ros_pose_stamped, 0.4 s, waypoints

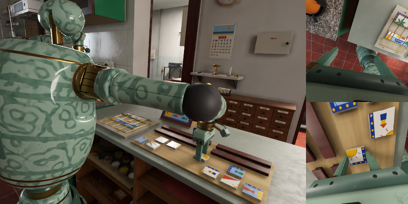R 385 -510 26, 0 0 -100, -99 12 0, 51. L 400 304 294, 0 0 -100, 0 -100 0, 110. Base. Camera -279 -662 413, 82 50 -26, 53 -84 6
right_pose: {position: {x: 0.3847, y: -0.5103, z: 0.0257}, orientation: {x: -0.663, y: 0.749, z: -0.001, w: 0.001}}
right_gripper: {position: 0.0511}
left_pose: {position: {x: 0.4000, y: 0.3039, z: 0.2943}, orientation: {x: 1.000, y: 0.001, z: 0.000, w: 0.000}}
left_gripper: {position: 0.1100}
base: {forward: 0.0000, left: 0.0000, turn_left: 0.000}

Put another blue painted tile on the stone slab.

right_pose: {position: {x: 0.3964, y: -0.4841, z: 0.0603}, orientation: {x: -0.741, y: 0.671, z: -0.001, w: 0.001}}
right_gripper: {position: 0.0452}
left_pose: {position: {x: 0.4001, y: 0.3040, z: 0.2943}, orientation: {x: 1.000, y: 0.001, z: 0.000, w: 0.000}}
